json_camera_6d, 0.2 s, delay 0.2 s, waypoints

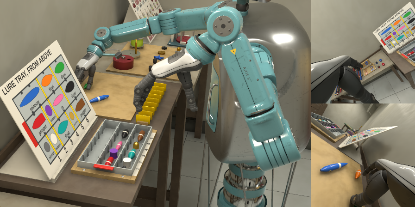R -284 -62 2006, -20 96 21, -50 8 -86, 45, tips 15 6 124, 16 88 125, 6 44 74. L 24 3 1130, -5 89 45, 100 5 2, 96, tips 15 12 123, 21 -106 124, 4 -106 125. Base. Camera 900, 5 -89 -45
{"right": {"position": [-0.284, -0.062, 2.006], "rotation": [0.844, 0.280, -0.457, -0.495, 0.082, -0.865], "gripper": 0.045, "thumb": [0.015, 0.006, 0.124], "index": [0.016, 0.088, 0.125], "middle": [0.006, 0.044, 0.074]}, "left": {"position": [0.024, 0.003, 1.130], "rotation": [0.009, -0.452, 0.892, 0.999, 0.051, 0.016], "gripper": 0.096, "thumb": [0.015, 0.012, 0.123], "index": [0.021, -0.106, 0.124], "middle": [0.004, -0.106, 0.125]}, "base": [0.000, 0.000, 0.000]}

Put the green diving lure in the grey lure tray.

{"right": {"position": [-0.279, -0.089, 2.013], "rotation": [0.844, 0.282, -0.456, -0.515, 0.192, -0.835], "gripper": 0.046, "thumb": [0.016, 0.005, 0.124], "index": [0.016, 0.089, 0.125], "middle": [0.006, 0.044, 0.074]}, "left": {"position": [0.024, 0.004, 1.130], "rotation": [0.008, -0.452, 0.892, 0.999, 0.049, 0.016], "gripper": 0.096, "thumb": [0.015, 0.012, 0.123], "index": [0.021, -0.106, 0.124], "middle": [0.004, -0.106, 0.125]}, "base": [0.000, 0.000, 0.000]}
